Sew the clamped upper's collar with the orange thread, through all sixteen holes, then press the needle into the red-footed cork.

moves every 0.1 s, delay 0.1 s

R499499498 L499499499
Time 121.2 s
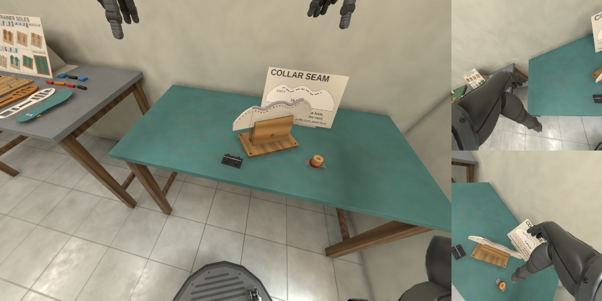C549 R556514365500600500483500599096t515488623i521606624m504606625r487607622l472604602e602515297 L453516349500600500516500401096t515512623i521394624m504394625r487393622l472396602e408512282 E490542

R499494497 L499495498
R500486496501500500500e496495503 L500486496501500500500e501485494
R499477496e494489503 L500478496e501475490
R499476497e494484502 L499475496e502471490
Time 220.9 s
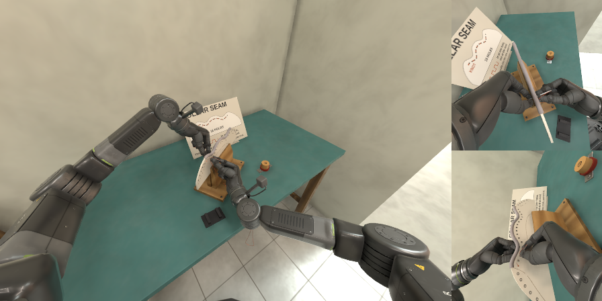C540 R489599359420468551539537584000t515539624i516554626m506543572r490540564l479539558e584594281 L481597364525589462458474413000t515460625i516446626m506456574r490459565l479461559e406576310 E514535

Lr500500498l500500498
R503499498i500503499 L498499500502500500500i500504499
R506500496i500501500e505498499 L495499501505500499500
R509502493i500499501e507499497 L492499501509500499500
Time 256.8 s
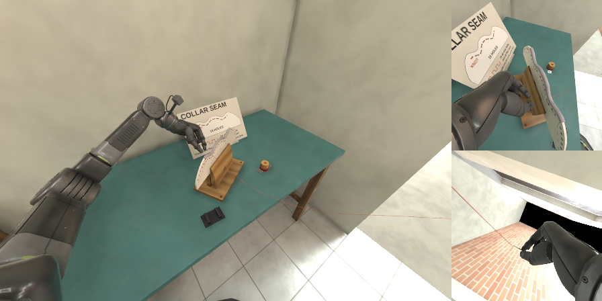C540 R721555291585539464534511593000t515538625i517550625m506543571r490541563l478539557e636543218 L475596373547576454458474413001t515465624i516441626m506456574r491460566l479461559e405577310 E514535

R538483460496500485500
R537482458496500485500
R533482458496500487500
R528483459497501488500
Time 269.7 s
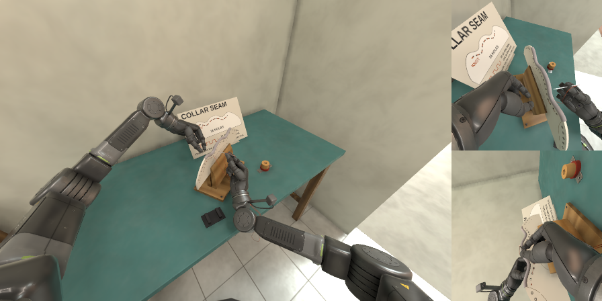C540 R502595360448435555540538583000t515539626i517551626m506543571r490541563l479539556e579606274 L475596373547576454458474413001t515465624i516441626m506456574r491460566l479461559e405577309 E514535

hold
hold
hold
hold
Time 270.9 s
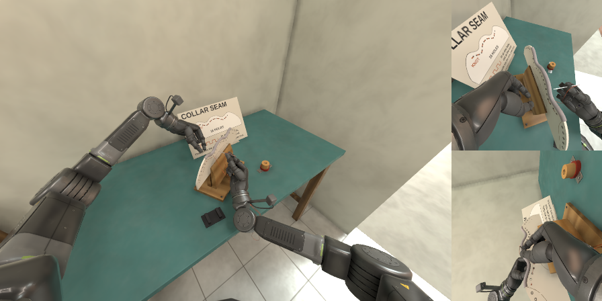C540 R502595360448435555540538583000t515539626i517551626m506543571r490541563l479539556e579606274 L475596373547576454458474413001t515465624i516441626m506456574r491460566l479461559e405577309 E514535

hold
hold
hold
hold
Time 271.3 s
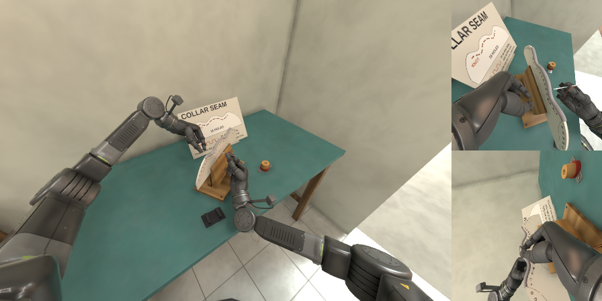C540 R502595360448435555540538583000t515539626i517551626m506543571r490541563l479539556e579606274 L475596373547576454458474413001t515465624i516441626m506456574r491460566l479461559e405577309 E514535

hold
hold
hold
hold
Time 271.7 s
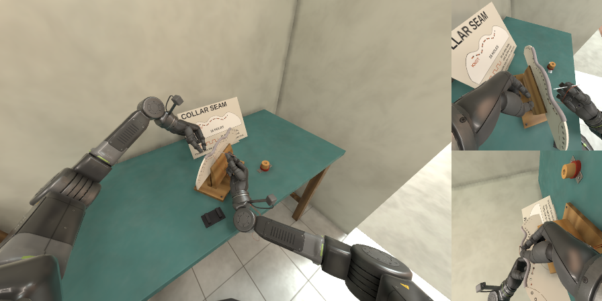C540 R502595360448435555540538583000t515539626i517551626m506543571r490541563l479539556e579606274 L475596373547576454458474413001t515465624i516441626m506456574r491460566l479461559e405577309 E514535

hold
hold
hold
hold
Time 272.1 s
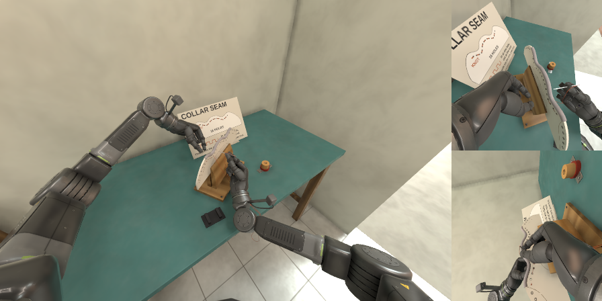C540 R502595360448435555540538583000t515539626i517551626m506543571r490541563l479539556e579606274 L475596373547576454458474413001t515465624i516441626m506456574r491460566l479461559e405577309 E514535

hold
hold
hold
hold
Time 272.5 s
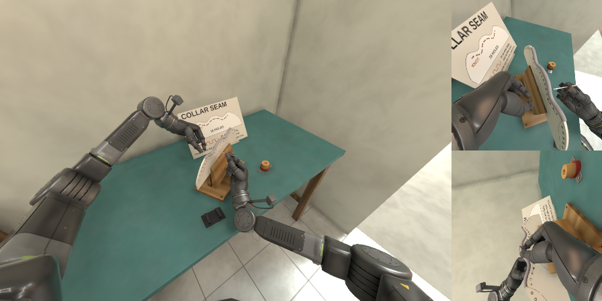C540 R502595360448435555540538583000t515539626i517551626m506543571r490541563l479539556e579606274 L475596373547576454458474413001t515465624i516441626m506456574r491460566l479461559e405577309 E514535

hold
hold
hold
R500498500500497498500
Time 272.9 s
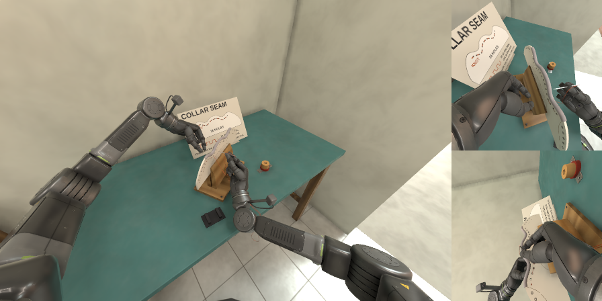C540 R502595360448435555540538583000t515539626i517551626m506543571r490541563l479539556e579606274 L475596373547576454458474413001t515465624i516441626m506456574r491460566l479461559e405577309 E514535

R500499501499494496500
R500499502499491495500
R500499502499491495500
R500498502499491495500
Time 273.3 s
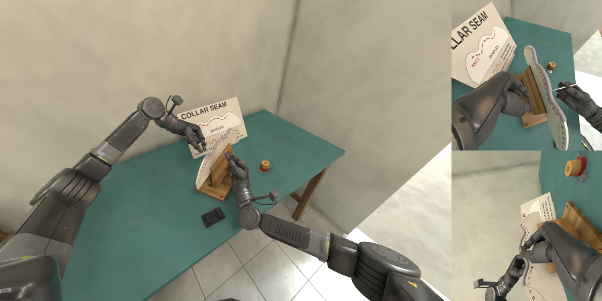C540 R502595361440438551534537586000t515539626i517551626m506543571r490541563l479539556e582604275 L475596373547576454458474413001t515465624i516441626m506456574r491460566l479461559e405577309 E514535

R500499501498492496500
R500499501499494497500
R500499500499496497500
R498499501500498498500
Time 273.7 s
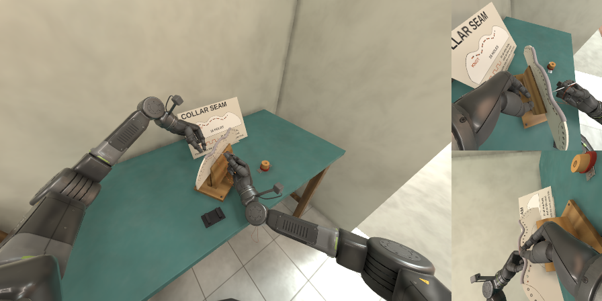C540 R501596362432442546528537588000t515539626i517551626m506543571r490541563l479539556e586600275 L475596373547576454458474413001t515465624i516441626m506456574r491460566l479461559e405577309 E514535

R497499501
R495500501
R496500500
R497502498499498497500e501495503
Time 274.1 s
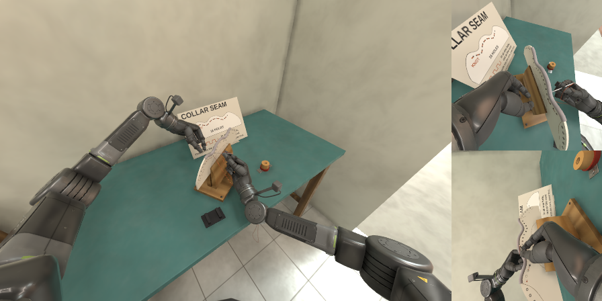C540 R499596363431443545527537589000t515539626i517551626m506543571r490541563l479539556e586600276 L475596373547576454458474413001t515465624i516441626m506456574r491460566l479461559e405577309 E514535

R499504497498497493500
R500503498497496491500
R499502499497496491500
R498500500498497492500
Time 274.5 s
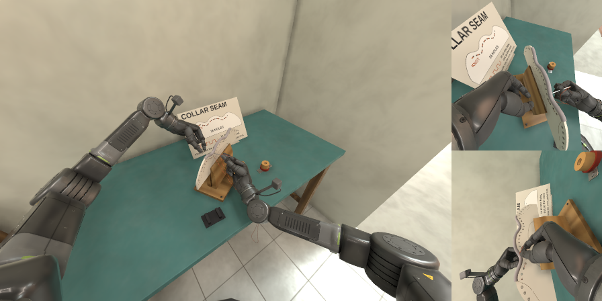C540 R498598362425451544527537589000t515539626i517551626m506543571r490541563l479539556e588597277 L475596373547576454458474413001t515465624i516441626m506456574r491460566l479461559e405577309 E514535

R498500499499498494500
R498499499499498496500
hold
R501498499500500500500
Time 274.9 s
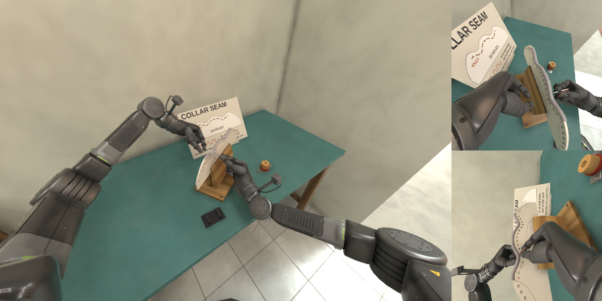C540 R497599362420458542527537589000t515539626i517551626m506543571r490541563l479539556e589594278 L475597373547576454458474413001t515465624i516441626m506456574r491460566l479461559e405577309 E514535

hold
hold
hold
hold
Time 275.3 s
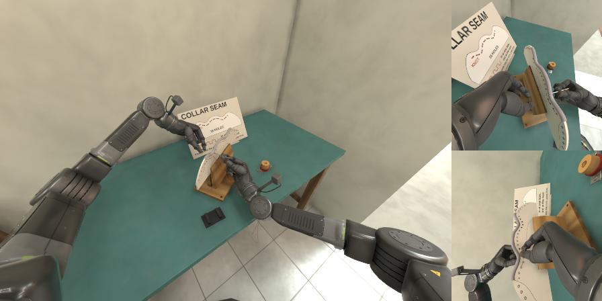C540 R497598362420458542527537589000t515539626i517551626m506543571r490541563l479539556e590594278 L475597373547576454458474413001t515465624i516441626m506456574r491460566l479461559e405577309 E514535

hold
hold
hold
hold
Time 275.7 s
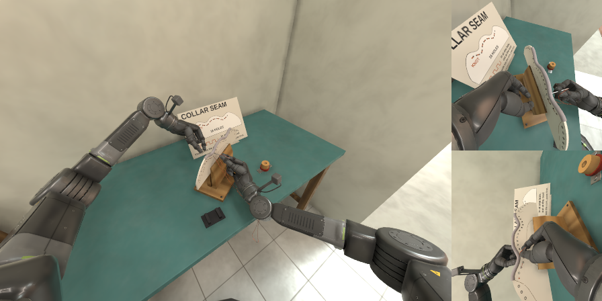C540 R497598362420458542527537589000t515539626i517551626m506543571r490541563l479539556e590594278 L475596373547576454458474413001t515465624i516441626m506456574r491460566l479461559e405577309 E514535

hold
hold
hold
hold
hold
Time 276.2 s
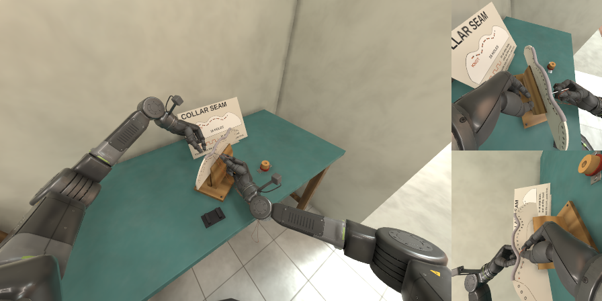C540 R497598362420458542527537589000t515539626i517551626m506543571r490541563l479539556e590594278 L475596373547576454458474413001t515465624i516441626m506456574r491460566l479461559e405577309 E514535

R500499499 L502498498501500501500
R497499501 L506498496503501505500
R493499502 L512497493504502509500
R491498503 L516497491505503511500
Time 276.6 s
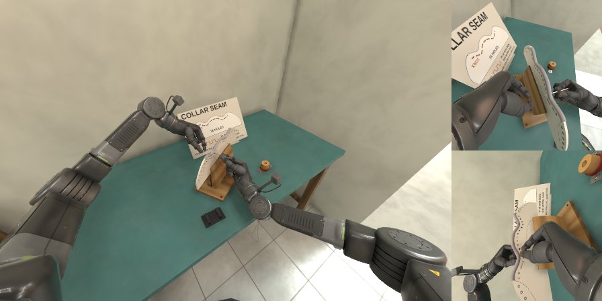C540 R497599363420458542527537589000t515539626i517551626m506543571r490541563l479539556e589594278 L476597373545577455458474413001t515465624i516441626m506456574r491460566l479461559e405577309 E514535

R492499503 L516498491506503511500
R493499503 L514498493505503510500
R494499502e493498505 L512498494504503508500
R496499501 L508498495503502506500
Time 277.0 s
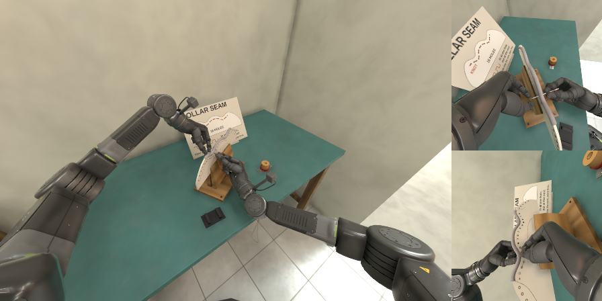C540 R493598364420457542527537589000t515539626i517551626m506543571r490541563l479539556e585595280 L481596370531586460458474413001t515465624i516441626m506456574r491460566l479461559e408575312 E514535

R497499500 L505498496502501504500
L503498497
hold
hold
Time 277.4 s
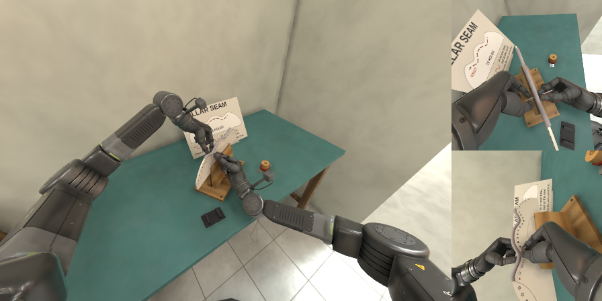C540 R492598365420457542527537589000t515539626i517551626m506543571r490541563l479539556e584594281 L483596369525589461458474413001t515465624i516441626m506456574r491460566l479461559e410574313 E514535

hold
hold
hold
L502499498
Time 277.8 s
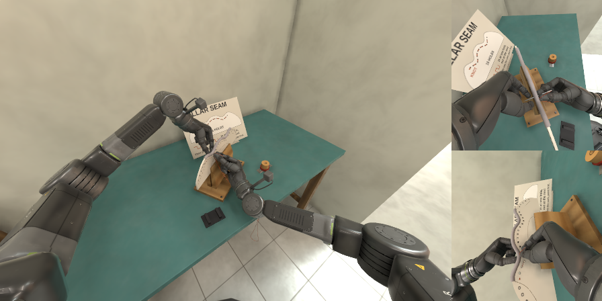C540 R492598365420457542527537589000t515539626i517551626m506543571r490541563l479539556e584594281 L483596369525589461458474413001t515465624i516441626m506456574r491460566l479461559e410574313 E514535

hold
hold
L501498499
hold
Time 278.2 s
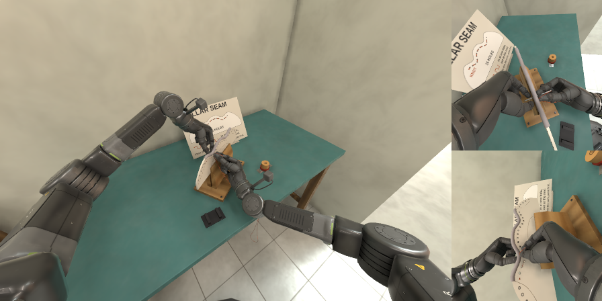C540 R492598365420458542527537589000t515539626i517551626m506543571r490541563l479539556e584594281 L484596369525589461458474413001t515465624i516441626m506456574r491460566l479461559e410574313 E514535

hold
hold
hold
hold
hold
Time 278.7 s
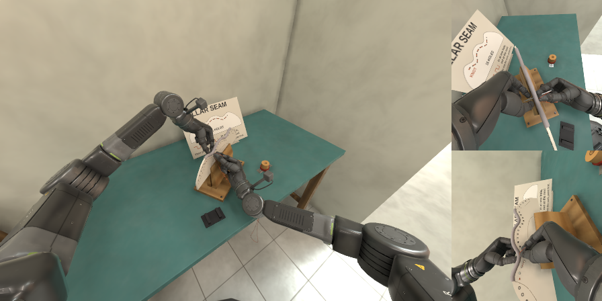C540 R492598365420458542527537589000t515539626i517551626m506543571r490541563l479539556e584594281 L484596369525589461458474413001t515465624i516441626m506456574r491460566l479461559e410574313 E514535

hold
Lt500498500i500503500
Lt500495500i501506500
Li501506500
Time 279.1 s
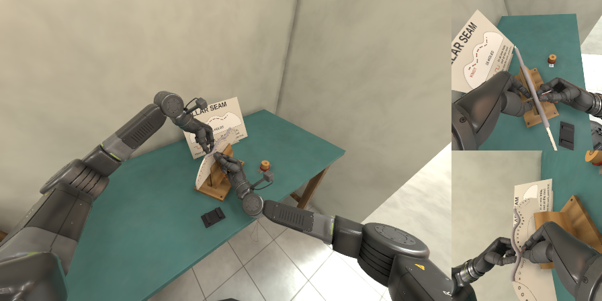C540 R492598365420458542527537589000t515539626i517551626m506543571r490541563l479539556e584594281 L484596369525589461458474413000t515464624i516443626m506456574r491460566l479461559e410574313 E514535

Lt500495500i501506499
Lt500499500i500503499
Rt501504498i500497499l500500501 Lt500498499i500504499m500500499r499500498l500500499
Rt500500499i499502500m500500502r500500502l500500502 Lm500500498
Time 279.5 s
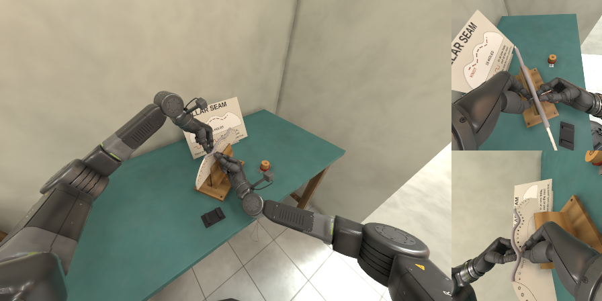C540 R492598365420458542527537589000t515539626i517551626m506543571r490541563l479539556e584594281 L484596369525589461458474413000t515461625i516446626m506456574r491460566l479461559e410574313 E514535

Rt500497499i498508501m500500504 Lm500500497r500500497l500500498
Rt500497499i498510501r500500502l500500502
Ri499511500r500500502
Ri498511499 Lm500500499
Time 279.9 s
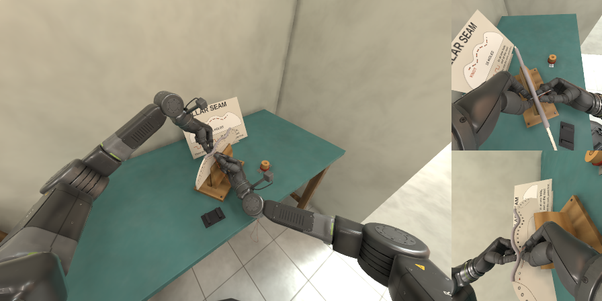C540 R492598365420458542527537589000t515536624i516554626m506543574r490541565l478539559e584594281 L484596369525589461458474413000t515461624i516447626m506456571r490460563l478461557e410574313 E514535

Ri499509497 Lr500499499
Ri499507498
R503499498i499505500 L498499500503500500500
R507500495i499502501 L495499501507501500500
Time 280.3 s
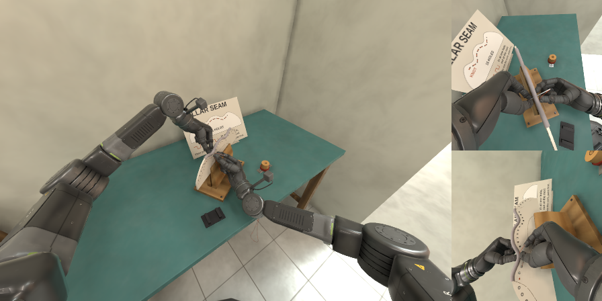C540 R492599365420458542527537589003t515535624i515563623m506544575r490541566l478539559e584594281 L484596369525589462458474413000t515461624i516447626m506456570r490459562l478461557e410574313 E514535

R509502493i500498501 L492499501511501500500
R509504492i500494501 L491500501513501499500
R508505492 L491501501514500499500
R507506493 L491502501514501499500
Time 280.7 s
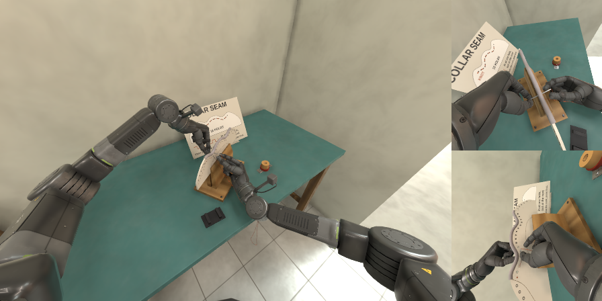C540 R495600363420458542527537589002t515535624i515561625m506543574r490541566l478539559e587595279 L480597371525593475457488410000t515461624i516447626m506456570r490459562l478461557e405575310 E514535

R505504495i500498500 L494501501512501499500
R504502496 L496501500508501499500i500502499
R502500498 L499500499504500500500t500499500i500501500
Lt500501500i500499500
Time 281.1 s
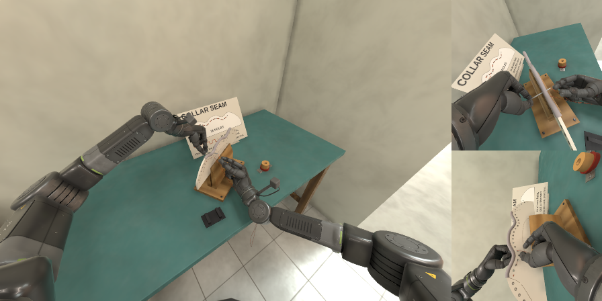C540 R497602361420458542527537589001t515535624i516558625m506543574r490541566l478539559e589596277 L478598372526596488456501410000t515462625i517448626m506456570r490459562l478461557e400577305 E514535

Li500497501
L500498499t500501500
Lt500502499i499496500
Lt500504500i499495500
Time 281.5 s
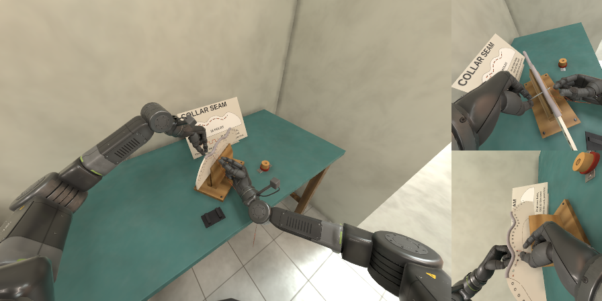C540 R497602361420458542527537589001t515535624i516558625m506543574r490541566l478539559e589596277 L478598372526596489456501410000t515463625i517446626m506456570r490459562l478461557e399577305 E514535

Lt500502500i499494500m500500502r500500502l500500501
L501499499t501500500i499494500m500500503l500500502
Lt500499500i499495500
Li499496499m500500502r500500502
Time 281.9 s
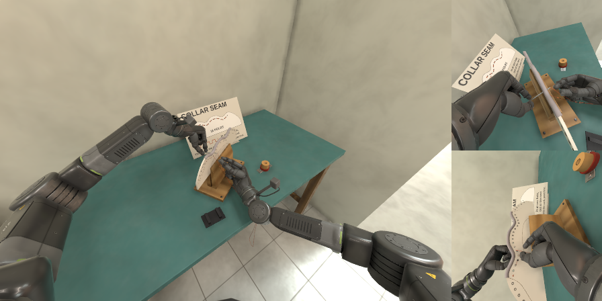C540 R497602361420458542527537589001t515535624i516558625m506543574r490541566l478539559e589596277 L478598372526596489457501410000t515465624i516446626m506456573r490459564l478461558e399577305 E514535

Ll501500501
Li500497499r500501501
Lr500501501
L501498498501500500500
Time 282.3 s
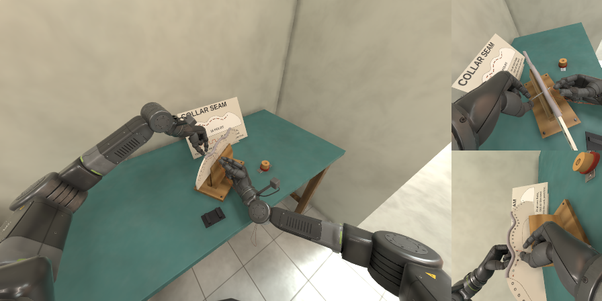C540 R497602361420458542527537589001t515535624i516558625m506543574r490541566l478539559e589596277 L478598372526596489457501410001t515465624i516442626m506456574r490460566l479461560e399577305 E514535

L507498496503500505500
R501499498 L513496493505500510500
L516496492505500511500
L514496493505500510500
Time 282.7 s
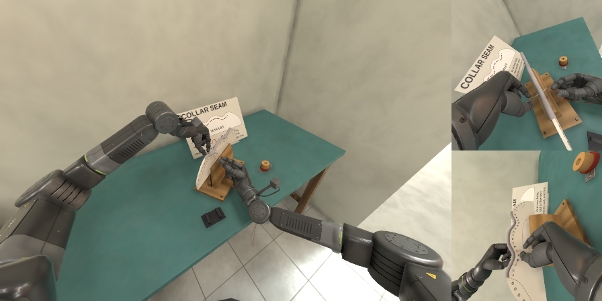C540 R497602361420458542527537589001t515535624i516558625m506543574r490541566l478539559e589596277 L481597370518598493456502410001t515465624i516442626m506456574r490460566l479461560e401576307 E514535

L510497494504500507500
L507497495503500505500
hold
hold
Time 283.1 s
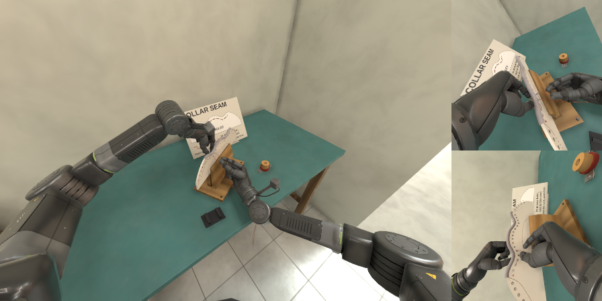C540 R497602361420458542527537589001t515535624i516558625m506543574r490541566l478539559e589596277 L483597369509600498456502410001t515465624i516442626m506456574r490460566l479461560e404575310 E514535

hold
hold
hold
hold
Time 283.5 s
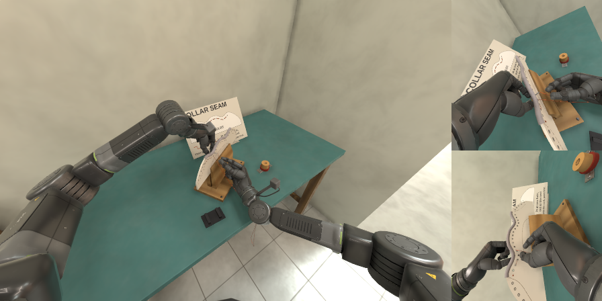C540 R497602361420458542527537589001t515535624i516558625m506543574r490541566l478539559e589596277 L483597369509600498456502410001t515465624i516442626m506456574r490460566l479461560e405575310 E514535

hold
hold
hold
hold
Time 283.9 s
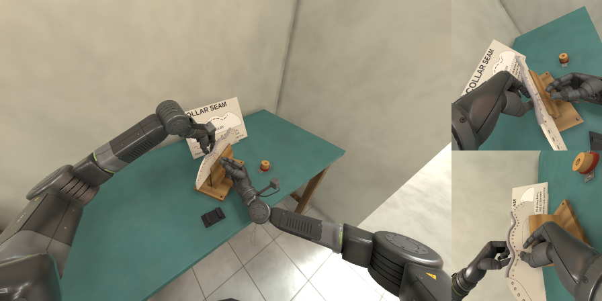C540 R497602361420458542527537589001t515535624i516558625m506543574r490541566l478539559e589596277 L483597369509600498456502410001t515465624i516442626m506456574r490460566l479461560e405575310 E514535

hold
hold
hold
hold
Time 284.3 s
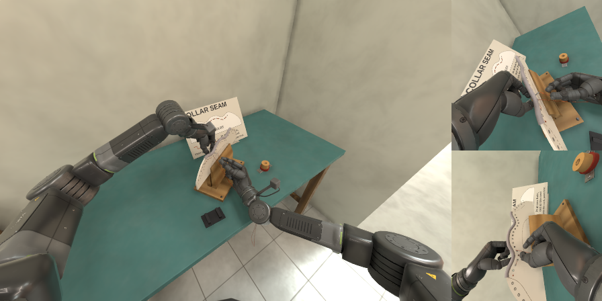C540 R497602361420458542527537589001t515535624i516558625m506543574r490541566l478539559e589596277 L483597369509600498456502410001t515465624i516442626m506456574r490460566l479461560e405575310 E514535

hold
hold
hold
hold
